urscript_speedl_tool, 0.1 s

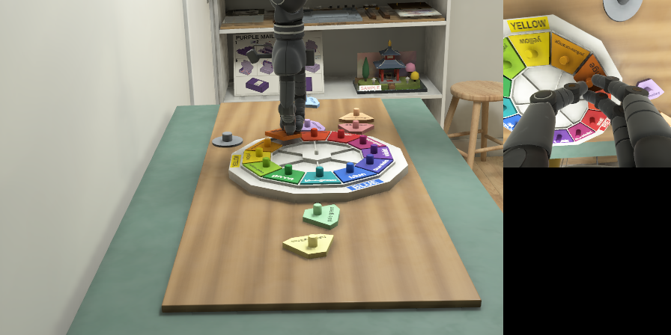R 62 436 1366, -1 100 0, 18 0 98, 0, tips 0 -10 176, 15 17 178, -15 3 175. Base. Camera 510, -2 36 93, 100 4 0

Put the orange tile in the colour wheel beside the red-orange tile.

speedl(in_tool([0.001, 0.004, 0.016, 0.00, 0.00, 0.00]), a=5)
rq_move(255)
set_thumb([0.000, 0.000, 0.000])
set_index([0.000, 0.000, 0.000])
set_middle([0.000, 0.000, 0.000])
set_base([0.000, 0.000, 0.00])
